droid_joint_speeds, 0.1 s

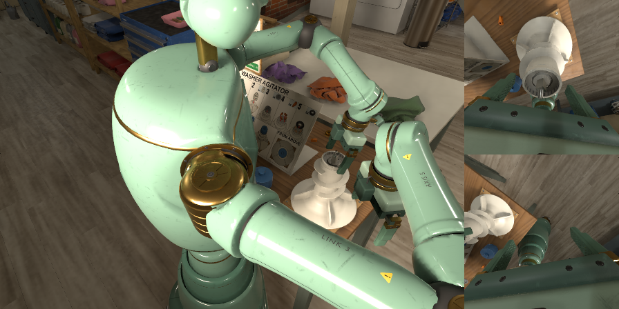R joints 102 49 -93 127 -120 108 -137, 369 -182 309, 0 0 -100, 0 -100 0, 110. L joints 101 24 -108 101 131 -92 100, 403 81 232, -20 0 -98, -2 -100 0, 100. Torso joints 375. Base. Camera 72 -526 850, 2 73 -68, 100 -7 -5

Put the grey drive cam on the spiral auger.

[0.00, -0.02, 0.00, 0.00, 0.00, 0.01, 0.01, 0.00, 0.24, 0.48, 0.01, 0.73, 0.06, -0.12, -0.06, 0.45, 0.000, 0.000, 0.000, 0.00]
